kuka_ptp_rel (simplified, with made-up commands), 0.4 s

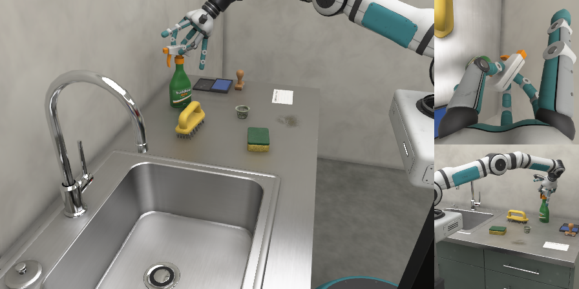R joints 34 67 34 46 69 -6, 823 -304 212, 55 44 -71, 71 -69 13, 21, tips 0 -19 146, 100 -33 140, 10 15 146, -10 15 146, -100 -33 140. Torso joints 777. Camera 396 866 607, 20 -82 -53, -97 -25 1

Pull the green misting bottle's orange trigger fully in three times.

PTP_REL {A1 -0.03, A2 0.34, A3 -0.48, A4 -0.06, A5 0.08, A6 0.14}
GRIP(23.0)
SET_thumb({thumb_x 0.0, thumb_y -21.9, thumb_z 13.1})
SET_middle({middle_x 5.1, middle_y 17.4, middle_z 9.5})
SET_ring({ring_x -7.5, ring_y 15.4, ring_z 8.7})
